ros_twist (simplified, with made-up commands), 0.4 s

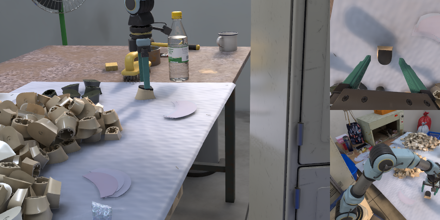R 579 -524 53, -1 0 -100, -14 99 0, 77. Camera 571 878 423, -3 -95 -32, -100 5 -5

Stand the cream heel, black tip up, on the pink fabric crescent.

twist: {linear: {x: -0.002, y: -0.001, z: -0.074}, angular: {x: 0.00, y: 0.01, z: 0.00}}
gripper: {position: 0.028}
